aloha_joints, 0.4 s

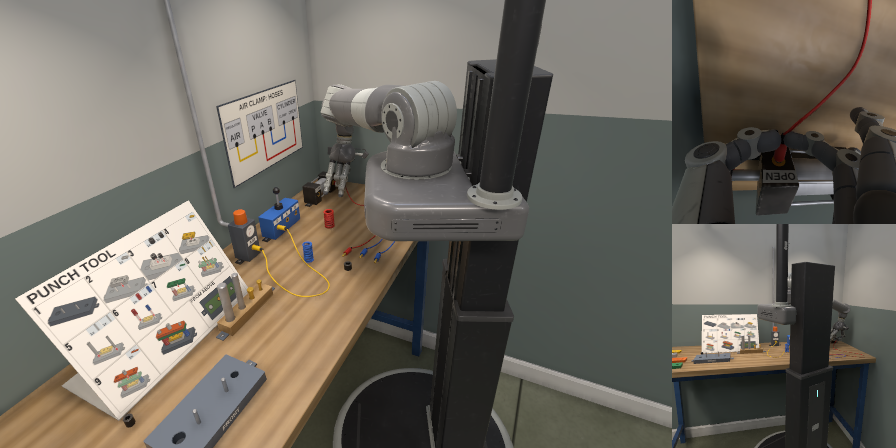R joints 57 95 -63 38 50 93 161, 287 -679 35, 11 13 -98, 23 96 15, 2, tips 0 -16 157, 30 95 176, 0 10 160, -30 103 174. Torso joints 960. Base. Camera 143 784 693, 10 -86 -50, -99 -8 -6
[0.993, 1.661, -1.100, 0.670, 0.870, 1.615, 2.813, 0.02, 0.000, -0.016, 0.157, 0.030, 0.095, 0.176, 0.000, 0.010, 0.160, -0.030, 0.103, 0.174, 0.960, 0.000, 0.000, 0.000]

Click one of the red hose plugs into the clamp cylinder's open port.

[0.997, 1.662, -1.099, 0.661, 0.866, 1.619, 2.807, 0.00, 0.000, -0.008, 0.151, 0.030, 0.109, 0.168, 0.000, -0.005, 0.148, -0.030, 0.116, 0.165, 0.960, 0.000, 0.000, -0.001]
